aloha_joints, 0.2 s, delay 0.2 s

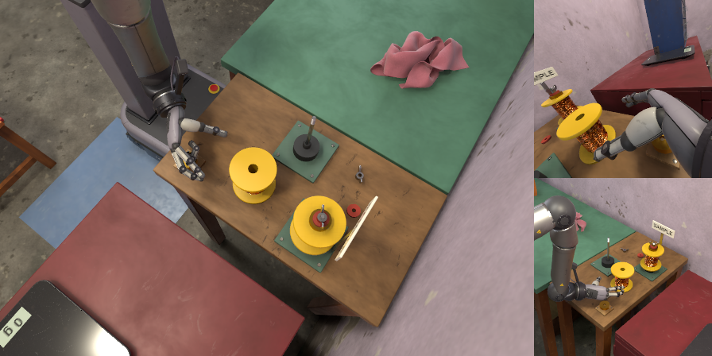R joints 113 20 -5 122 10 85 78, 483 -295 78, 93 14 -34, 14 -99 0, 81, tips 13 -11 103, 20 89 104, 5 90 105, -9 34 55. Torso joints 765. Base. Camera 727 -484 703, -19 31 -93, 84 54 1
[1.971, 0.348, -0.095, 2.138, 0.177, 1.485, 1.355, 1.00, 0.013, -0.011, 0.103, 0.020, 0.089, 0.104, 0.005, 0.090, 0.105, -0.009, 0.034, 0.055, 0.765, 0.000, 0.000, 0.000]

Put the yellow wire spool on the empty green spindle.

[1.940, 0.330, -0.047, 2.038, 0.217, 1.419, 1.318, 1.00, 0.013, -0.011, 0.103, 0.020, 0.088, 0.105, 0.005, 0.091, 0.105, -0.009, 0.034, 0.055, 0.765, 0.000, 0.000, 0.000]
